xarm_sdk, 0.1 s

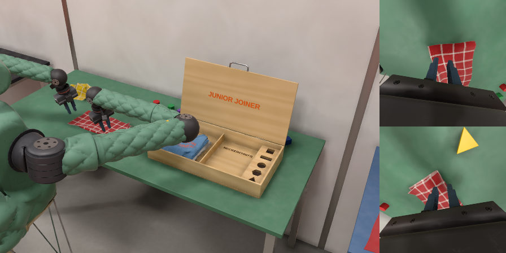R 615 23 77, 20 2 -98, -93 33 -18, 22. L 640 286 82, 16 -5 -99, 94 -28 17, 22. Base. Camera -533 -1178 1172, 70 43 -56, 52 -85 0
right.set_servo_cartesian([614.9, 22.7, 76.9, -169.4, 4.9, -108.7])
right.set_gripper_position(170)
left.set_servo_cartesian([639.6, 285.7, 82.1, 170.2, 0.0, 73.3])
left.set_gripper_position(170)
base.move(0.0, 0.0, 0.0)

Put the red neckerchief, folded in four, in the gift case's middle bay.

right.set_servo_cartesian([616.3, 34.6, 84.5, -172.9, 5.9, -116.1])
left.set_servo_cartesian([661.0, 283.3, 91.3, 173.8, 0.8, 66.8])
base.move(0.0, 0.1, 0.0)
